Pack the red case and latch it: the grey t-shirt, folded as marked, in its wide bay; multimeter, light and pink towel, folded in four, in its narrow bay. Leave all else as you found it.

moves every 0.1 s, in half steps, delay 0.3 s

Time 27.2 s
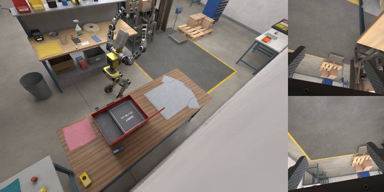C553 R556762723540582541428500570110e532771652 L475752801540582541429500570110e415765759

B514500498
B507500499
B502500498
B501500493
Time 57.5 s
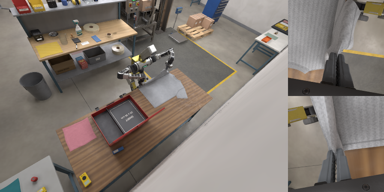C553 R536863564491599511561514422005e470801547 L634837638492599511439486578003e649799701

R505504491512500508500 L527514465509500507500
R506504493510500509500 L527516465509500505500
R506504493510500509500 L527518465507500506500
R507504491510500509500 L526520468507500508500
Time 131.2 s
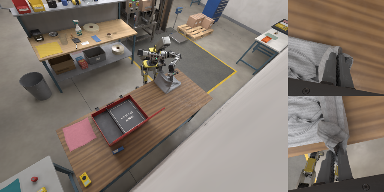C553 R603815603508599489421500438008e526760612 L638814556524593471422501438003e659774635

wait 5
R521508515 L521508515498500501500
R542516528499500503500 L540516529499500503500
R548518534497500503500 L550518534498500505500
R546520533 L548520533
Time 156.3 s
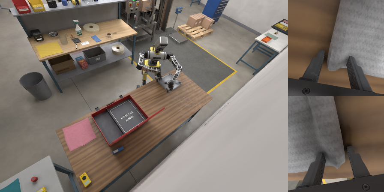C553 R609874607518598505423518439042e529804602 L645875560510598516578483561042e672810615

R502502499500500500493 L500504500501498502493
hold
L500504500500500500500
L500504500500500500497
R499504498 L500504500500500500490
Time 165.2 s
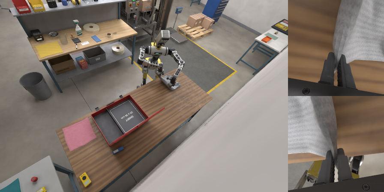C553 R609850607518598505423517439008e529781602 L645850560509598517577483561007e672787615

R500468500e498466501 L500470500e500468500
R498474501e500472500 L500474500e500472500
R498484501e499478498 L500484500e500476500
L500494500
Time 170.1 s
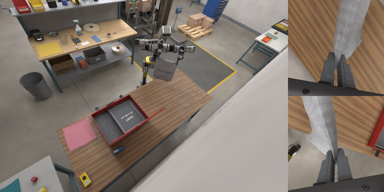C553 R582762594498594467475467409007e514730621 L640762578485594471525532591007e695741640

R479488480494484502500 L486488512496484500500
R480490482494484502500 L486490514496484500500
R482490481496484500500 L486492514496484500500
R484492481496486500500 L486492512496484500500
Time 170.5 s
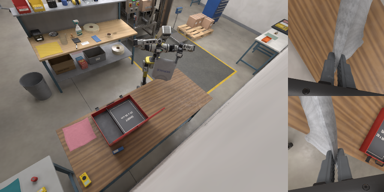C553 R577759589502593463488464408007e509733622 L636758581489593465512536593007e694738641

R484494481496486500500 L484494513494484502500
R484496483496484500500 L484496513494486502500
R487496484496486500500 L486496512494488500500
R492498490497492499500 L490498508497492499500
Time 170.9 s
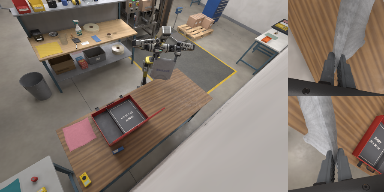C553 R574757585506592461498461408007e505735622 L633757584493592462503539592007e692735642

hold
hold
hold
hold
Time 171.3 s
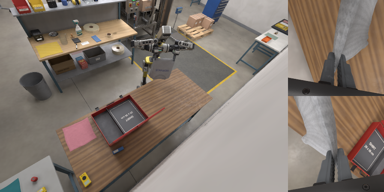C553 R570756581510591459507458410007e502737622 L630756586497590457493543590007e690733642

hold
hold
hold
hold
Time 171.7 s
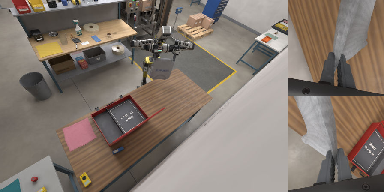C553 R570756581511590459508458410007e502737622 L630756587497590458493542590007e690733642

hold
hold
hold
hold
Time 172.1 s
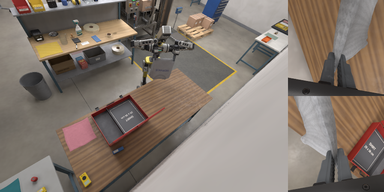C553 R570756581511590459508458410007e502737622 L630756586497591458493542590007e690733642

hold
hold
hold
hold
B500500499
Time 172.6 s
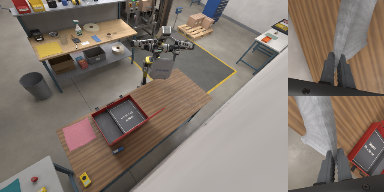C553 R570756581511590459508458410007e502737622 L630756586497591458493542590007e690733642

B498500494
R500500500 B495500485
B492500476
L498498501 B490500467
Le500494506 B487501459
R498500501 B485501452
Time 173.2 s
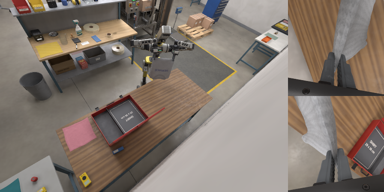C553 R568756583510591459506458409007e500737625 L628756586496591458495542591007e689733641

R497498503 L499498503 B483501445
R497498503498500501500 B481501438
L498500501 B479501433
B478501429
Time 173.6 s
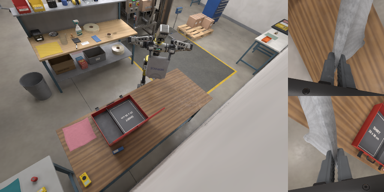C553 R552756594504591458493458410007e493737642 L612756589490591459508542590007e682732636

R500498500 B477502425
L500500500 B476502422
B476502420
B476502420
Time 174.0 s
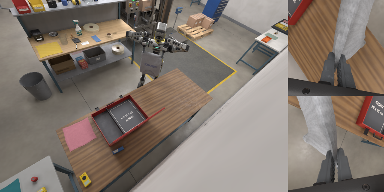C553 R535756611496590457477457413007e484737672 L592756595483591461524542588007e668732627

B475502420
B475501421
B476501423
B478502427
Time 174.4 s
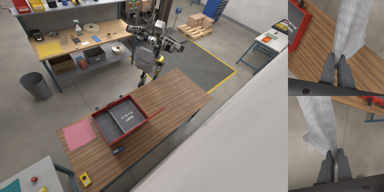C553 R515756641484590460454457422007e483737710 L566756610473591467547542578007e650732621

B479502431
B480501436
B482501441
B484501448
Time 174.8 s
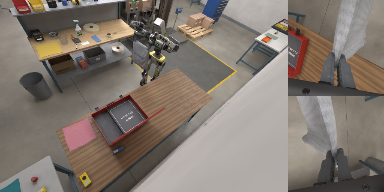C553 R505756671475590465437457435007e490737745 L548756629466591474564542565007e632732620

L501500497 B486501455
R501500497 B489500463
B491500471
B494500480
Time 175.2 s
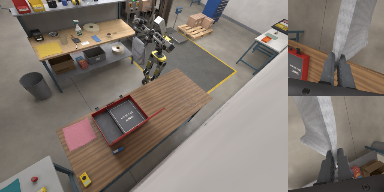C553 R503756694470590469427457447007e502737771 L537756645462591481574542553007e618732622

L501500497 B496500488
R500500496 L503500497 B500500496
B504500500
B509500501
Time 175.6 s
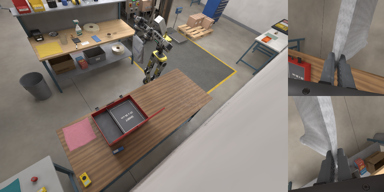C553 R503756704467590472423457453007e509737783 L534756653461590484578542547007e611732624

B515500500
R498500501 B521500500
B526500500
B530500500
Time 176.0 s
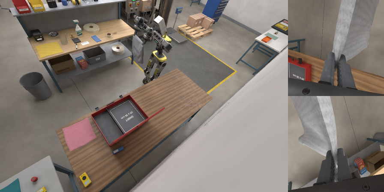C553 R501756703467590472423457453007e508737783 L532756652460590484578542546007e610732623

B535500500
B540500500
B545500500
B549500500
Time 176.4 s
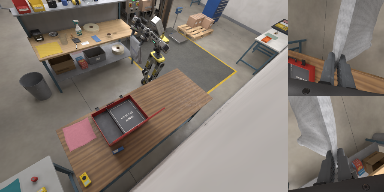C553 R491756696467590472423457453007e499737777 L521756646460590484578542546007e600732617

B553500500
B556500500
B560500500
B563500500
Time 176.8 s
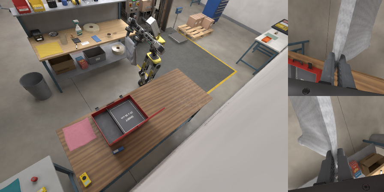C553 R473756686467590472423457453007e482737767 L504756635460590484578542546007e583732607

B565500500
B567500500
B570500500
B571500500
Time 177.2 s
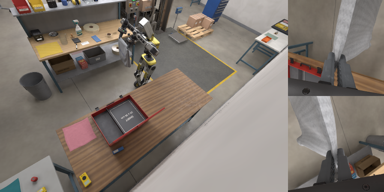C553 R450756672467590472423457453007e460737753 L480756621461590484578542546007e561732593

B572500500
B573500500
B573500500
B572500500
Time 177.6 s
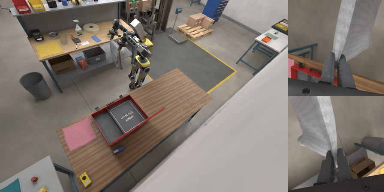C553 R423756656467590472423457453007e433737737 L454756605461591484578542546007e534732577

B572500500
B571500500
B570500500
B568500500
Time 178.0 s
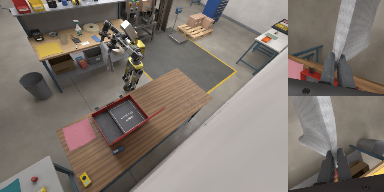C553 R395756639467590472423457453007e405737721 L426756588461591484578542546007e507732561

B566500500
B563500500
B560500500
B557500500
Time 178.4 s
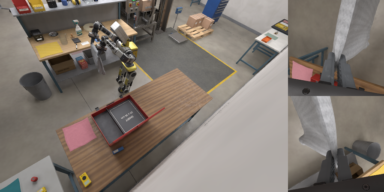C553 R369756623467590472423457453007e379737705 L400756572461591484578542546007e480732545

B553500500
B549500500
B545500500
B541500500
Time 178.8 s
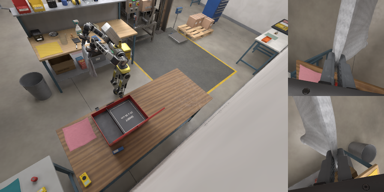C553 R346756610467590472423457453007e356737691 L377756559461591484578542546007e457732531

B536500500
B531500500
B526500500
B521500500
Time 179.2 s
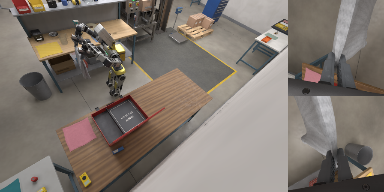C553 R330756600467590472423457453007e338737680 L360756549461591484578542546007e439732520

B516500500
B511500500
hold
B502500502
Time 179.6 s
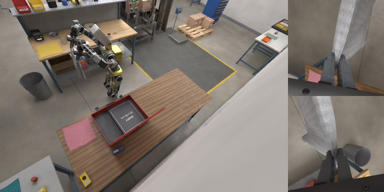C553 R320756594467590472423457453007e328737674 L351756543461591484578542546007e429732514

B502500507
B504500514
B506500520
B509500526
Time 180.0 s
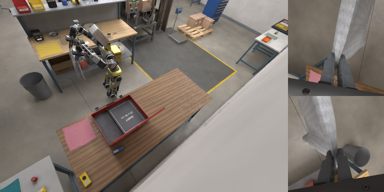C553 R319756593467590472423457453007e325737672 L350756542461590484578542547007e427732513

L501500497 B510500532
R499500498 B512500538
B514501544
B515501549
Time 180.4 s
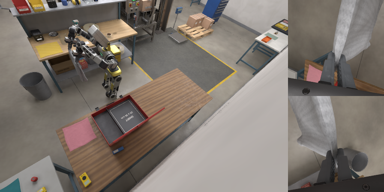C553 R319756584469590470426457448007e320737665 L353756535462590481574542552007e431732511

B517501554
B518501559
B520501563
R502500499 L502500499500498500500 B521501567
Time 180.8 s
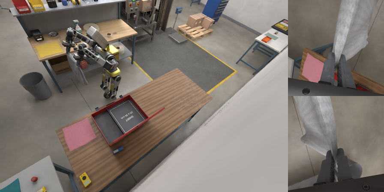C553 R320756565474590466434457438007e311737647 L361756521465590476566542562007e441732509

B522501571
B522502574
B523502577
B524502579
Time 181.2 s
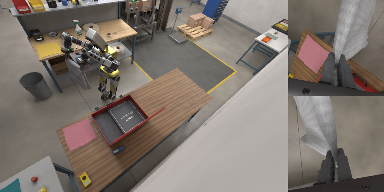C553 R326756543480590462446457428007e302737619 L373756507470590470554542573007e456732509

B525502581
B526502582
R502500499500498500500 B526502583
B526502584
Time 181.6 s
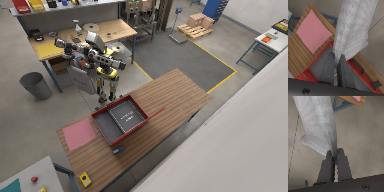C553 R340756515490590458464457417007e299737583 L394756491477590464536542583007e474732512

L503498501 B526502584
R500498500500500500500 B525502583
B525502581
B524502580
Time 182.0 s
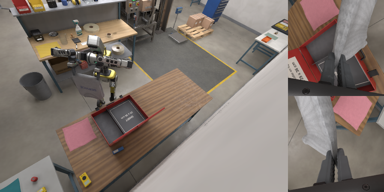C553 R365756485502590457490458410007e304737544 L424756479489590459510542590007e492732521

L500500500 B524501578
B523501575
B522501572
B521502569
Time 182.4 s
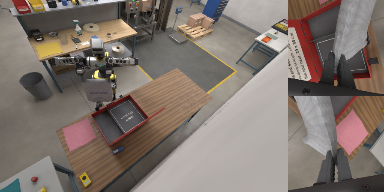C553 R393756467513590459512458410007e320737508 L452756476499590457488542590007e507732533

B521502565
B519501561
R498500501 B517500556
B516500551
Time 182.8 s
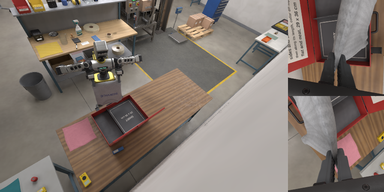C553 R420756457521590463532458415007e340737481 L476756478509590458468542585007e517732547

B514501546
B512501541
L500500500 B511501535
R496498501 B509500529
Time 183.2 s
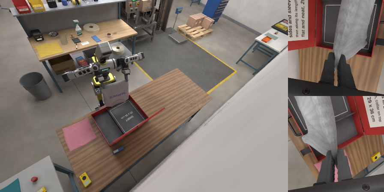C553 R442756454527590467545458422007e360737463 L493756484516590460454542578007e523732559

B507500523
B505500517
R498500501500500500500 L498498501 B503500510
hold
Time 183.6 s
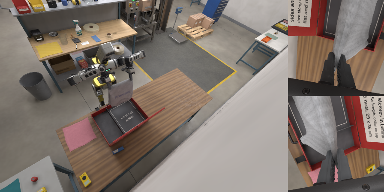C553 R455756454531590470553458427007e374737454 L504756489520590462447542573007e526732568

R497500499
hold
hold
hold
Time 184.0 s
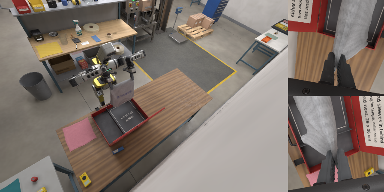C553 R458756454531590471555458428007e379737451 L506756490521590463445542572007e526732570

R500500500500500500500
hold
hold
hold
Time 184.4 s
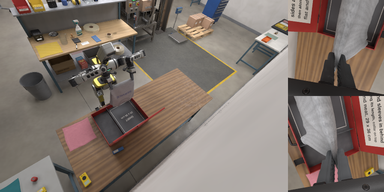C553 R458756454531590471555458428007e378737451 L506756490521590463445542572007e526732570

hold
hold
hold
hold
